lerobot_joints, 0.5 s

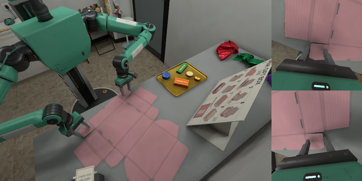R joints 50 62 -61 126 -112 80 -122, 480 -254 26, 17 18 -97, 2 -98 -18, 50. L joints 70 39 -85 121 64 -80 81, 489 86 25, 17 -17 -97, -4 -99 17, 50. Torso joints 555. Base. Camera 933 -253 695, -46 44 -77, 77 63 -9
{"right_j1.pos": 49.6, "right_j2.pos": 62.1, "right_j3.pos": -61.2, "right_j4.pos": 125.6, "right_j5.pos": -112.4, "right_j6.pos": 79.6, "right_j7.pos": -121.9, "right_grip.pos": 45, "left_j1.pos": 69.7, "left_j2.pos": 38.7, "left_j3.pos": -84.6, "left_j4.pos": 120.9, "left_j5.pos": 64.2, "left_j6.pos": -80.4, "left_j7.pos": 80.5, "left_grip.pos": 45, "t1.pos": 554.6, "forward.pos": 0.0, "left.pos": 0.0, "turn_left.pos": 0.0}

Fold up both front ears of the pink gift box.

{"right_j1.pos": 58.2, "right_j2.pos": 50.6, "right_j3.pos": -62.0, "right_j4.pos": 127.6, "right_j5.pos": -112.4, "right_j6.pos": 94.9, "right_j7.pos": -110.7, "right_grip.pos": 45, "left_j1.pos": 76.4, "left_j2.pos": 26.7, "left_j3.pos": -83.7, "left_j4.pos": 117.6, "left_j5.pos": 68.8, "left_j6.pos": -90.9, "left_j7.pos": 88.3, "left_grip.pos": 45, "t1.pos": 555.4, "forward.pos": 0.0, "left.pos": 0.1, "turn_left.pos": 0.0}
